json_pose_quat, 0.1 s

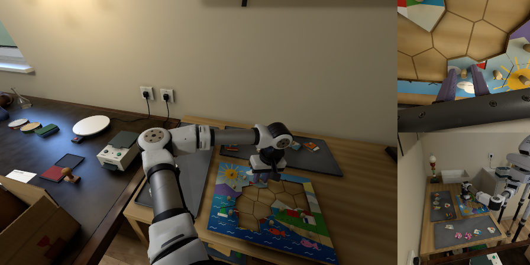R 662 -156 30, 0 0 -100, -25 97 0, 27. Base. Camera 255 15 560, 77 14 -62, 18 -98 0
{"arm": {"position": [0.662, -0.156, 0.030], "rotation": [0.000, 0.127, -0.992, 0.000], "gripper": 0.027}, "base": [0.000, 0.000, 0.000]}

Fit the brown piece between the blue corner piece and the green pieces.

{"arm": {"position": [0.663, -0.155, 0.046]}}
